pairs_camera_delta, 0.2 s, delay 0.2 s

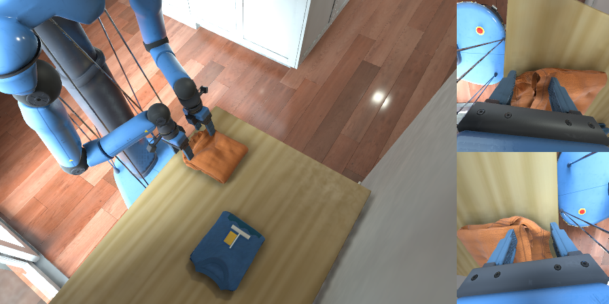R -173 3 1248, 25 57 78, -79 -34 50, 64. L -93 -92 1292, 25 56 79, 80 34 -50, 62. Base. Camera 1135, -5 -46 -89

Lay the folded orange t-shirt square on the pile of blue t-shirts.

R: position x=+0 y=+7 z=+13 rotation rx=+0.0 ry=+0.1 rz=-0.1 grip=+1 | L: position x=+1 y=+7 z=+14 rotation rx=-0.1 ry=+0.4 rz=-0.2 grip=+3 | base forward=+0 left=+0 turn_left=+0.0
